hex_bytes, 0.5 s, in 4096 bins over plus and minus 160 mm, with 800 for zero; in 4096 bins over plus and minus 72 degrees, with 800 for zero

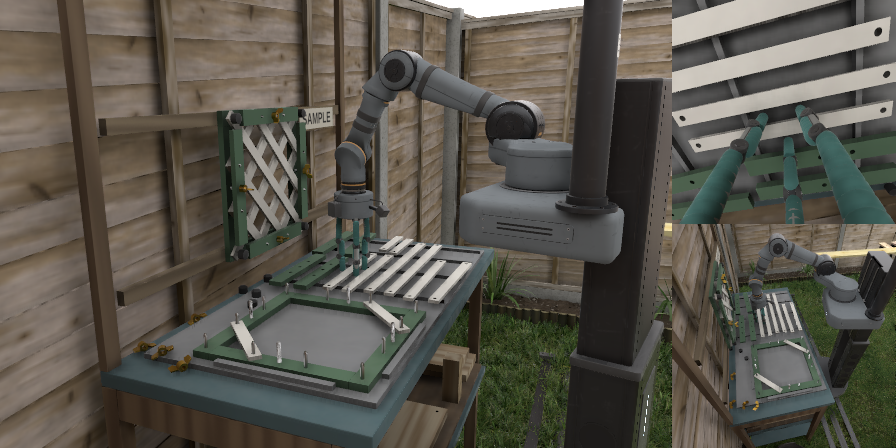R 42 442 1431, 0 100 0, 11 0 -99, 51. Base. Camera 476, 0 22 98, 100 1 0

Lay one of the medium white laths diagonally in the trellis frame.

8007FF7FA800800800FFA800800800
